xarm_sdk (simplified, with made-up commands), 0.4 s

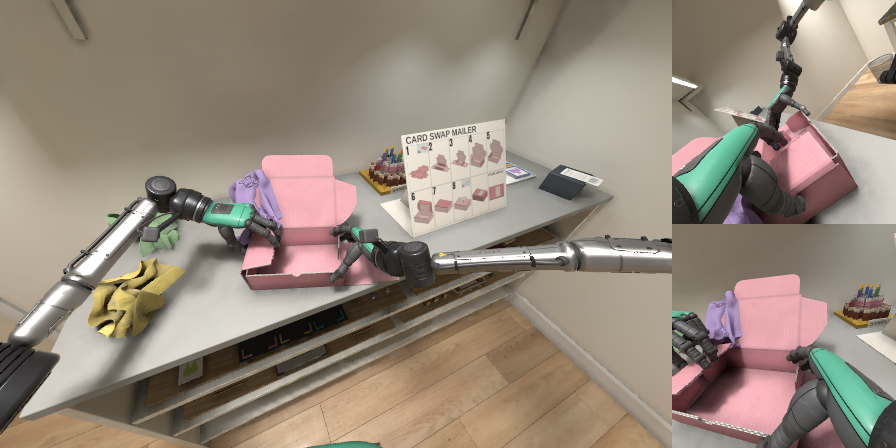R 520 -46 64, 17 69 -70, 99 -12 12, 96, tips 16 -20 119, 21 112 120, 8 116 121, -16 113 120, -28 106 101. L 541 131 88, -3 -40 -92, 8 91 -40, 77, tips 15 -1 124, 24 -93 126, 6 -93 125, -10 -40 66, -22 -39 59. Base. Head -6 33. Camera 150 -9 489, 75 -9 -66, -10 -99 1
right.set_servo_cartesian([519.7, -45.8, 64.5, 170.4, -44.7, 90.1])
right.set_gripper_position(850)
right.move_thumb(16.0, -20.4, 118.6)
right.move_index(21.5, 112.1, 119.8)
right.move_middle(7.8, 115.7, 120.5)
right.move_ring(-15.7, 112.7, 119.5)
right.move_little(-28.0, 105.7, 101.3)
left.set_servo_cartesian([540.6, 131.0, 87.9, -156.2, 0.3, 174.8])
left.set_gripper_position(685)
left.move_thumb(15.2, -0.5, 124.3)
left.move_index(23.9, -92.8, 125.8)
left.move_middle(6.5, -92.9, 125.4)
left.move_ring(-9.9, -40.2, 66.2)
left.move_little(-21.6, -39.2, 59.5)
base.move(0.0, 0.0, 0.0)
head.move(-5.8, 33.2)

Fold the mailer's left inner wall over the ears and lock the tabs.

right.set_servo_cartesian([518.8, -45.7, 60.1, 171.0, -45.0, 89.8])
right.move_thumb(15.1, -19.4, 118.8)
right.move_index(21.4, 112.2, 119.8)
right.move_middle(3.7, 114.3, 120.8)
right.move_ring(-12.5, 108.8, 120.6)
right.move_little(-27.8, 106.4, 101.1)
left.set_servo_cartesian([541.3, 137.2, 84.5, -159.2, 0.3, 174.8])
left.set_gripper_position(489)
left.move_thumb(15.2, -1.5, 124.3)
left.move_index(23.8, -81.9, 125.8)
left.move_middle(6.4, -79.5, 125.4)
left.move_ring(-10.0, -39.5, 66.1)
left.move_little(-21.2, -38.6, 59.5)
base.move(0.1, 0.0, 0.0)
head.move(-5.7, 33.2)
